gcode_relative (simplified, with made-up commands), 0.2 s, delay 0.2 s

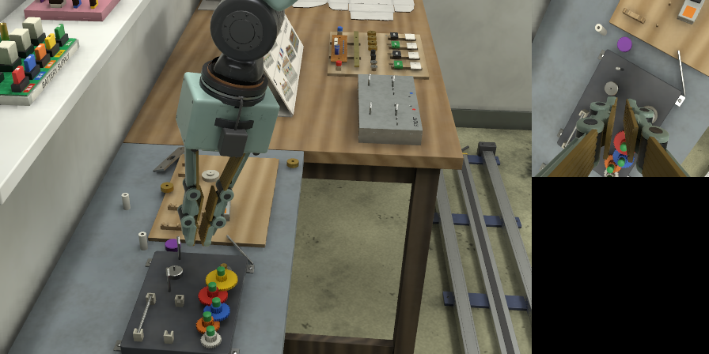R 737 -1 113, 24 1 -97, -90 -37 -23, 12. Base. Camera 542 870 759, 9 -84 -53, -99 -10 0

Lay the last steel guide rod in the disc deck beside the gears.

G91 G1 X-9.6 Y-14.5 Z-6.1 A-4.3 B-0.4 C2.7 S12.0
